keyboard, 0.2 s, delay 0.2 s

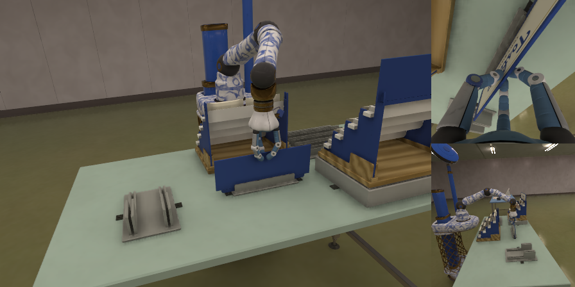R 128 382 853, 0 100 0, 26 0 -97, 10, tips 0 -7 146, 13 9 147, -12 9 147. Base. Camera 492, -2 36 93, 100 7 0

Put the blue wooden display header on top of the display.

> r27 w1 x10
